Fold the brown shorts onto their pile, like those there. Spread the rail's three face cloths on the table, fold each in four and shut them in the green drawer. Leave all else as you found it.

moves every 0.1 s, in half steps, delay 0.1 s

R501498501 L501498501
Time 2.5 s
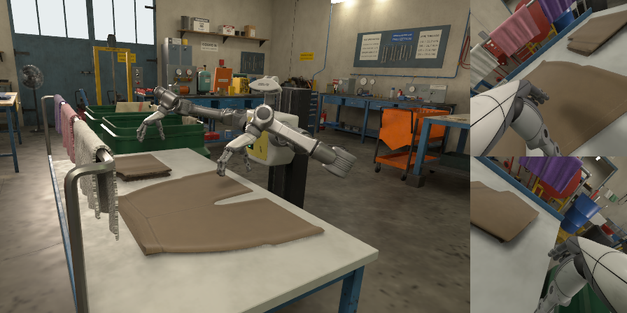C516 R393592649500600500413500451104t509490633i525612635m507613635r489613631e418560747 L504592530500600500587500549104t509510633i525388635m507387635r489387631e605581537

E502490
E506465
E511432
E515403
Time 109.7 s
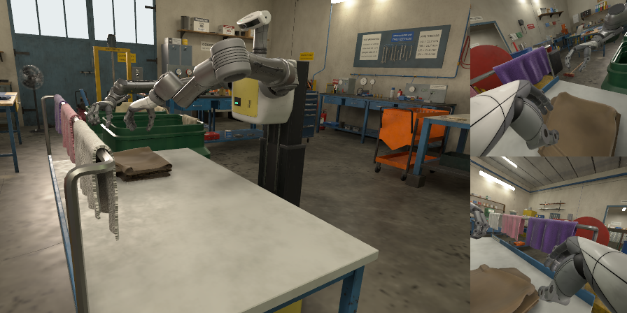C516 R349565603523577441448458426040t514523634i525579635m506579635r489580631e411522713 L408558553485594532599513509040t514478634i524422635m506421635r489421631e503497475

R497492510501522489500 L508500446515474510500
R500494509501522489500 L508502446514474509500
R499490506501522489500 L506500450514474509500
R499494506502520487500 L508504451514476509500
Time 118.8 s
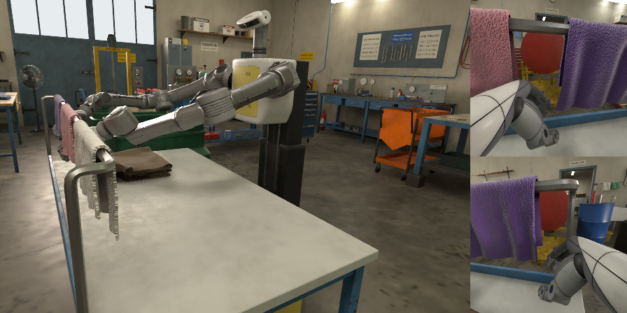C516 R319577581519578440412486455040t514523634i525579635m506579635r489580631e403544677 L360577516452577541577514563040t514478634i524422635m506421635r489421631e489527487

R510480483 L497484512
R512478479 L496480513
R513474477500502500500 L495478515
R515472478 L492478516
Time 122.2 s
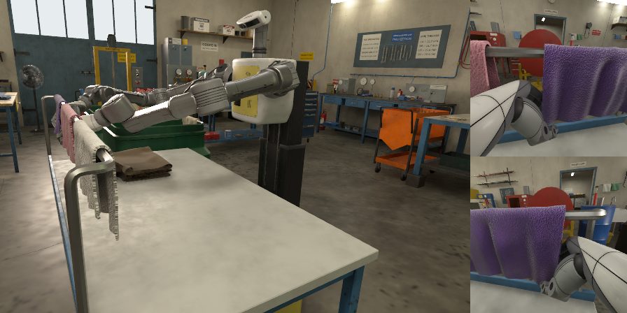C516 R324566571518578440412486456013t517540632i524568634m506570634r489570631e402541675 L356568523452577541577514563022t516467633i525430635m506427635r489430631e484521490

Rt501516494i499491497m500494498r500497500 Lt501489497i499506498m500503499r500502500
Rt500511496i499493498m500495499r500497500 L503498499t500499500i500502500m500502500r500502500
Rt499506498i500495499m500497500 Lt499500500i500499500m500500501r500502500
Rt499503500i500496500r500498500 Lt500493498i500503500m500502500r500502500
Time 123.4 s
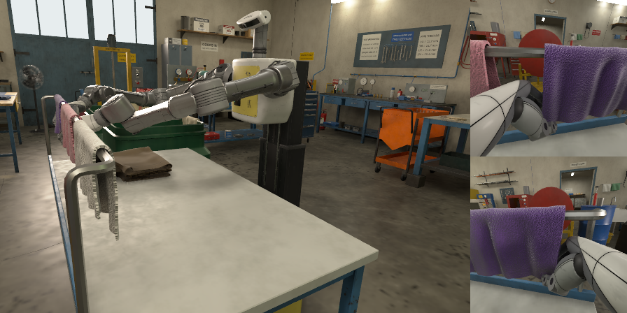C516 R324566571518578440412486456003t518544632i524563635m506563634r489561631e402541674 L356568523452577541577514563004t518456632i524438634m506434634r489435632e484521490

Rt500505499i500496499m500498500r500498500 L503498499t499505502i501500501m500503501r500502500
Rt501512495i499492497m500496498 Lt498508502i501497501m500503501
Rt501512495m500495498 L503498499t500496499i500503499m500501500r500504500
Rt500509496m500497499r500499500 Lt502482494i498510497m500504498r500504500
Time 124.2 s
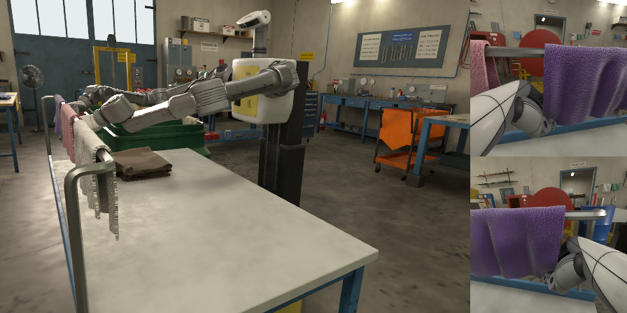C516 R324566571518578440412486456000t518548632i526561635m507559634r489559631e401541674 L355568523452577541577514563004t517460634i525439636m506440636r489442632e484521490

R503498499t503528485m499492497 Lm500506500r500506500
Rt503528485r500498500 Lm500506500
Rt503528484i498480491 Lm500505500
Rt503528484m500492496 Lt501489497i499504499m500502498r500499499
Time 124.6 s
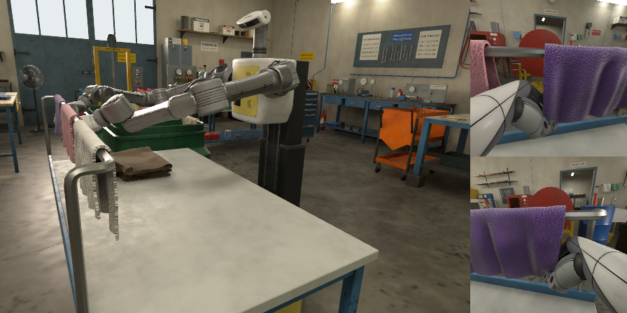C516 R324566571518578440412486456000t519549632i525562635m506559634r489557631e401541674 L355568523452577541577514563005t516462635i525436635m506446636r489448632e484521490

Rt503528484 Lt503475491i498512496m500506496
Rt503527485i492482492m500491496r500499500 Lt505463482i497519492m499509493
Rt503526485i490484493 Lt505464481i498518492m499512493
Rt503526486 Lt504466482
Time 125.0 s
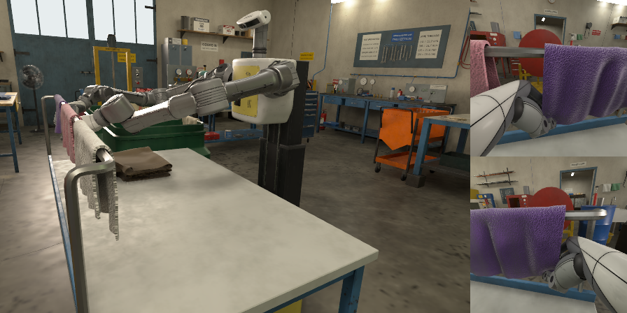C516 R324566571518578440412486456000t519552631i528560635m506558634r489556631e401541674 L355568523452577541577514563000t518455633i524439635m505445635r489447631e484521490

Rt503526486i494482492 Lt504468483
Rt503526486i496480491 Lt504468483
Rt503525486 Lt504468483m500512494
Rt503526486 Lt504468483
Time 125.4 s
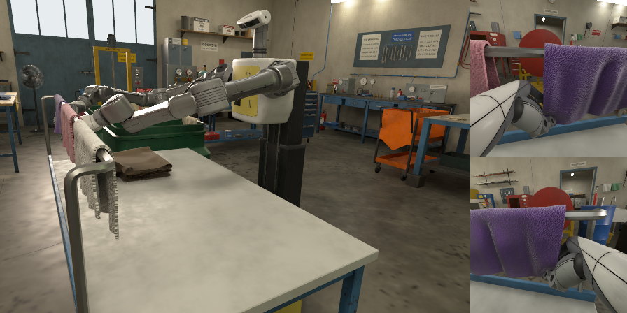C516 R324566571518578440412486456000t519552631i525561635m505559634r489556631e401541674 L355569522452577541577514563000t518454633i527440635m505444635r488447631e484521490

Rt503526486 Lt504468483
Rt503526485 Lt504468483i495518492
Rt503526485r500499500 Lt504468483
Rt503526485 Lt504469483
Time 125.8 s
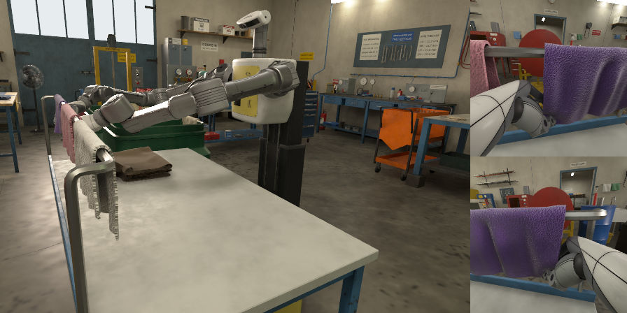C516 R324566571518578440412486456000t519552631i525561635m505559634r489556631e401541674 L355569523452577541577514563000t518453633i526439635m504445635r488447631e484521490

Rt503526485m500490495 Lt504469483
Rt503526485 Lt504469483
Rt503526485 Lt504469483
Rt503526485 Lt504469483
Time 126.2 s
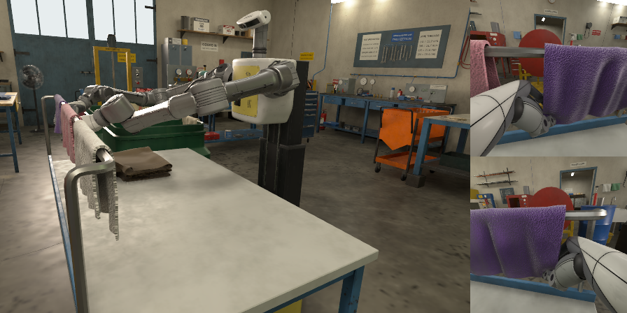C516 R324566571518578440412486456000t519552631i525561635m505559634r489555631e401541674 L355568523452577541577514563000t518453633i526439635m505445635r488447631e484521490

Rt503526485 Lt504469483
Rt503526485 Lt504469483
Rt503526485 Lt504469483
R504496500t503526485 Lt504469483
R510494503501500498500t503526485 L510494503501500498500t504469483
R518492509504500495500t503526485 L518492509503500495500t504469483
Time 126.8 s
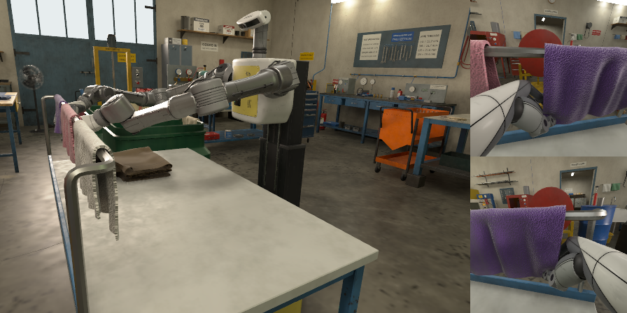C516 R324566571519578440411487456000t519552631i525561635m505559634r489555631e401541675 L356568523452578542577513563000t518453633i526439635m505445635r488447631e484520490

R524488514504500495500t503526485 L524488514503500495500t504469483r500501500
R527486517505500494500t503526485 L528486516503500493500t504469483
R532484517504500491500t503526485 L531482515506500492500t504469483
R533482518504500491500t503526485e499484521 L532480516506500492500t504469483
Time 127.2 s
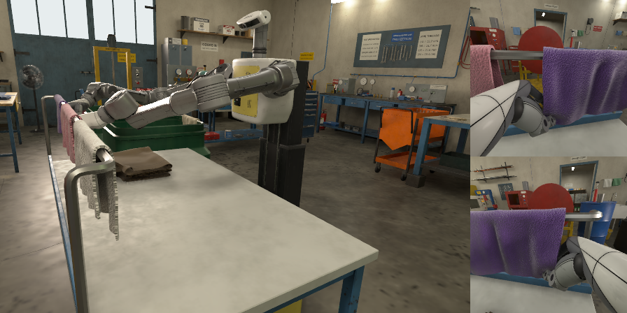C516 R328564574521579442411491455000t519552631i525561635m505559634r489555631e402540678 L360566525456578543577509563000t518453633i526439635m505445635r489447631e485517488

R535480519506498492500t503526485 L535476519506500492500t504469483
R534476521507498490500t503526485 L535474519505500489500t504469483
R534472521508500488500t503526485 L536470522506502487500t504469483e501454494
R534470521508500488500t503526485 L535468519509502486500t504469483e501446494
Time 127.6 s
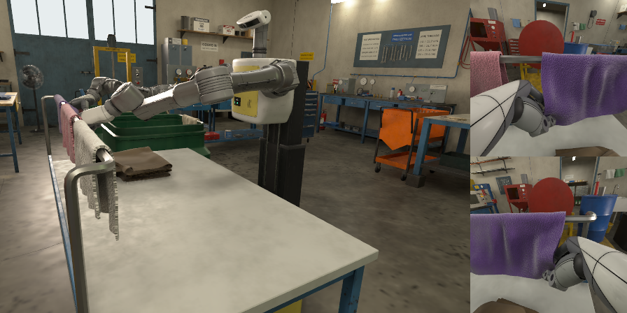C516 R336560579528579446411501455000t519552631i525561635m505559634r489555631e402536686 L368561530461579547577500563000t518453633i525439635m505445635r489447631e488509485

R534466521509498486500t503526485i497478490 L535464519509500486500t504469483
R532462520509498486500t503526485 L533460518509500486500t504469483
R531458519510500485500t503526485 L532456520510500485500t504469483
R530454517511500486500t503526485 L530452517510500485500t504469483
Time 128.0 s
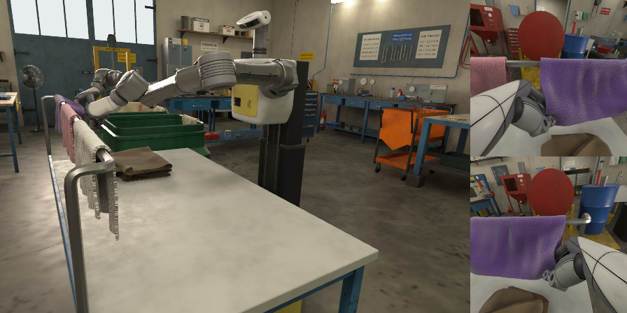C516 R343553584535579450411512456000t519552631i523563636m505558634r489555631e401530690 L375553534469579552576488563000t518453633i525439635m505445635r489447631e490499483

R528450516511498486500t503526485 L528448516508502484500t504469483
R526448515511498486500t503526485 L527446513508502484500t504469483
R523446513510498485500t503526485 L523444511510500485500t504469483e499440511
R519446511509498486500t503526485 L520444510510500485500t504469483e499450511
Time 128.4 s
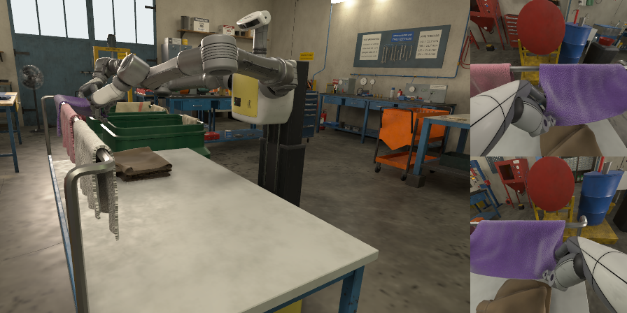C516 R348543587544578456413524457000t519552631i520563636m504557634r489555631e400522690 L380543538477578558575476562000t518453633i525439635m505445635r489447631e491487484

R514446507509498486500t503526485 L514444507507500486500t504469483e496458513
R511448505509500486500t503526485 L511448505506500487500t504469483e496466513
R508448502508500488500t503526485 L509448504508502488500t504469483e496468513
R508450502507500490500t503526485 L510452503507502490500t504469483
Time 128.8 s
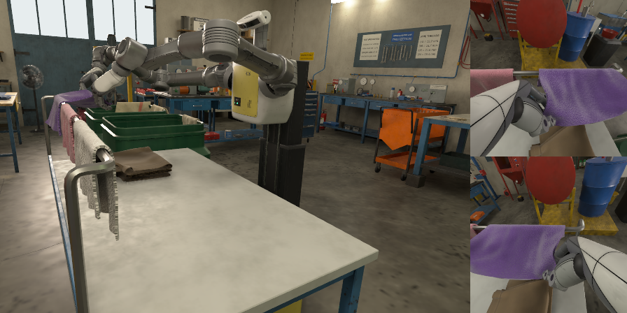C516 R350532589551576461416535458000t519552631i520563636m504557634r489555631e398515687 L382532539485577562572465560000t518453633i525439635m505445635r489447631e491479486

R507452503507500490500t503526485 L508454502505500489500t504469483
R507454503506498492500t503526485 L508454502504500491500t504469483
R506458501505498494500t503526485 L505458503504500491500t504469483
R504464500505500494500t503526485 L504462500505500494500t504469483
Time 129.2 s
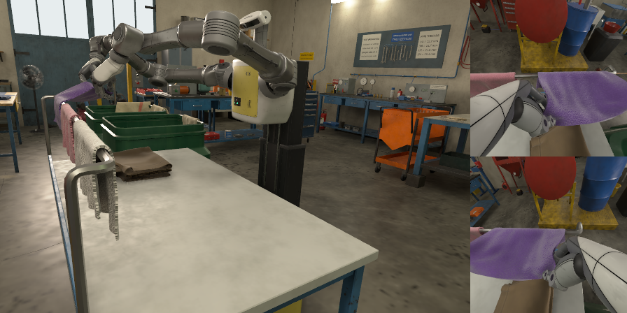C516 R351523590556575464418541460000t519553631i520563636m504557634r489555631e396509683 L383523540490575565569458559000t518453633i525439635m505445635r489447631e491474488

R503468499505500494500t503526485 L503468499504500495500t504469483
R503472499504500495500t503526485 L504474497503500495500t504469483
R505480498t503526485 L504482500t504469483
R504492500t503526485 Lt504469483
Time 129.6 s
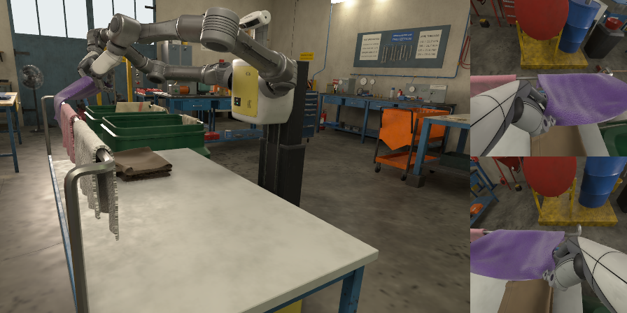C516 R351518589558574466420545461000t519553631i520564636m504557634r489555631e396506680 L383518540492574567568455558000t518453633i525439635m505445635r489447631e491473489

Rt503526485 Lt504469483
Rt503526485 Lt504469483
Rt503526485 Lt504469483
Rt503526485 Lt504469483
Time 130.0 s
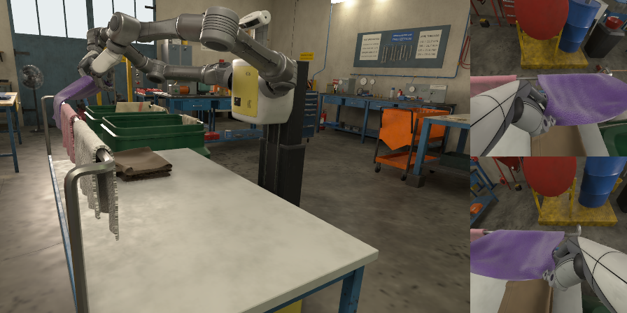C516 R351518590558574466420545461000t519553631i520564636m504557634r489555631e396505680 L383517540493574567568455558000t518453633i525439635m505445635r489447631e490472489

Rt503526485 Lt504469483
Rt503526485 Lt504469483
Rt503526485 Lt504469483
Rt503526485 Lt504469483
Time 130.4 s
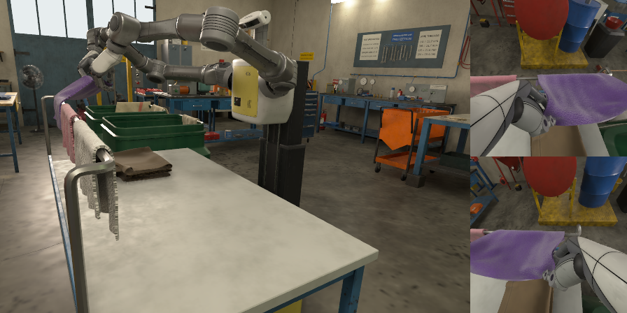C516 R351518590558574466420545461000t519553631i520564636m504557634r489555631e396505680 L383517540492574567568455558000t518453633i525439635m505445635r489447631e490472489

Rt503526485 Lt504469483
Rt503526485 Lt504469483
Rt503526485 Lt504469483
Rt503526485 Lt504469483
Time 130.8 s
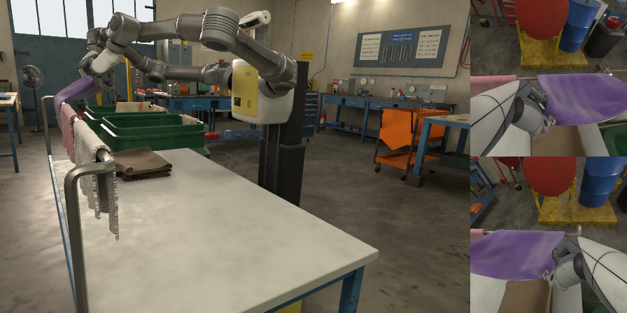C516 R351518590558574466420545461000t519553631i520564636m504557634r489555631e396505680 L383517540492574567568455558000t518453633i525439635m505445635r489447631e490472489

Rt503526485 Lt504469483
Rt503526485 Lt504469483
Rt503526485 Lt504469483
Rt503526485 Lt504469483
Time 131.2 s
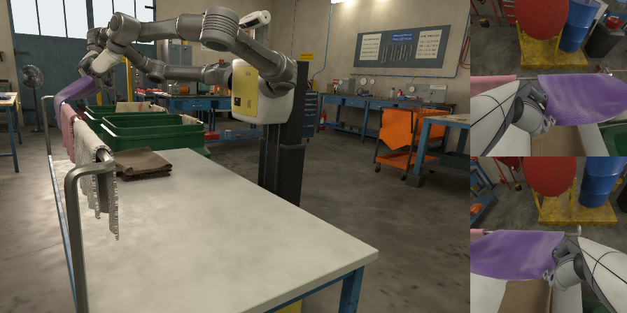C516 R351518590558574466420545461000t519553631i520564636m504557634r489555631e396505680 L383517540492574567568455558000t518453633i525439635m505445635r489447631e490472489

Rt503526485 Lt504469483
Rt503526485 Lt504469483
Rt503526485 Lt504469483
Rt503526485 Lt504469483
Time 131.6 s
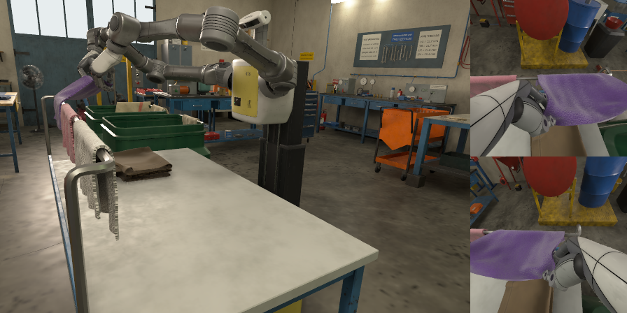C516 R351518590558574466420545461000t519553631i520564636m504557634r489555631e396505680 L383517540492574567568455558000t518453633i525439635m505445635r489447631e490472489

Rt503526485 Lt504469483 B497500500
Rt503526485 Lt504469483 B486500500
Rt503526485 Lt504469483 B471500500
R513490506500500500500t503526485 Lt504469483 B457500500
